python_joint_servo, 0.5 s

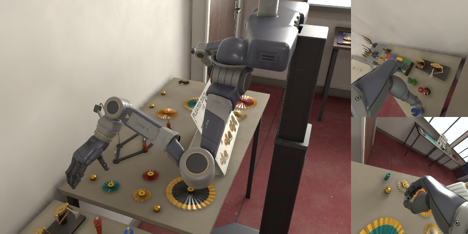R joints 76 69 -101 66 41 -89 119, 374 -606 905, 0 -1 -100, -49 -87 1, 9, tips 16 33 124, 24 57 125, 7 58 125, -10 43 56, -22 42 51. L joints 84 58 -80 102 26 -89 64, 443 478 1021, 0 0 -100, -54 -84 0, 96, tips 15 12 123, 21 -106 124, 4 -106 125, -13 -107 122, -28 -104 102. Torso joints 684. Base. Camera -148 1169 1735, 34 -79 -50, -92 -39 0
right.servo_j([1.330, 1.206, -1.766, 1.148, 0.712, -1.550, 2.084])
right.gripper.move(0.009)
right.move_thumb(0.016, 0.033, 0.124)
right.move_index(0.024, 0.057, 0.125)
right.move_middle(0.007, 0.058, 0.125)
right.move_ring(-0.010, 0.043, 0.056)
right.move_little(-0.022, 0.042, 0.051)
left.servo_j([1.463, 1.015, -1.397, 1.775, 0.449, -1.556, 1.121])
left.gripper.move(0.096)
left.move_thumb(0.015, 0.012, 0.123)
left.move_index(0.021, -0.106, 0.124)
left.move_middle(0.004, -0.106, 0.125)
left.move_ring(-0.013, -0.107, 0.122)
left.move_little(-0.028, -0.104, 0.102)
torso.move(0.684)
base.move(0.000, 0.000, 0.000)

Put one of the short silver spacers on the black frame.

right.servo_j([1.072, 1.201, -1.741, 1.152, 0.711, -1.583, 2.103])
right.gripper.move(0.000)
right.move_thumb(0.016, 0.043, 0.121)
right.move_index(0.023, 0.052, 0.124)
right.move_middle(0.006, 0.052, 0.123)
right.move_ring(-0.011, 0.042, 0.056)
right.move_little(-0.021, 0.041, 0.051)
left.servo_j([1.464, 1.015, -1.397, 1.776, 0.449, -1.556, 1.120])
